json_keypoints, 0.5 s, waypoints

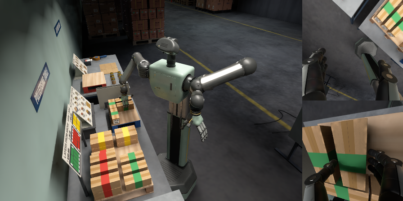R -23 -644 172, -14 -22 -97, 54 80 -26, 79, tips 0 -49 145, 23 47 147, 0 47 147, -23 47 147. L 331 354 551, 0 0 -100, 0 -100 0, 126, tips 0 76 145, 23 -74 147, 0 -74 147, -23 -74 147. Base. Camera 1154 714 1364, -64 -53 -55, -62 78 -3
{"right": {"points": [-5.8, -618.4, 288.1, -49.8, -684.0, 185.0, 3.5, -604.6, 159.3], "thumb": [0.0, -49.3, 145.1], "index": [23.0, 47.0, 146.8], "middle": [0.0, 47.4, 147.0], "ring": [-23.0, 47.3, 146.9]}, "left": {"points": [330.7, 353.7, 671.3, 330.6, 280.6, 551.3, 330.6, 426.7, 551.3], "thumb": [0.0, 75.7, 144.9], "index": [23.0, -74.1, 146.5], "middle": [0.0, -74.1, 146.5], "ring": [-23.0, -74.1, 146.5]}, "base": [0.0, 0.0, 0.000]}

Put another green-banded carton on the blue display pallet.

{"right": {"points": [-3.6, -615.5, 292.0, -55.8, -692.4, 201.2, -4.6, -616.2, 162.0], "thumb": [0.0, -50.5, 145.1], "index": [23.0, 46.8, 146.8], "middle": [0.0, 47.7, 147.0], "ring": [-23.0, 47.6, 146.9]}, "left": {"points": [330.3, 353.2, 671.7, 330.2, 280.0, 551.7, 330.2, 426.1, 551.6]}, "base": [-0.1, -0.1, -0.001]}
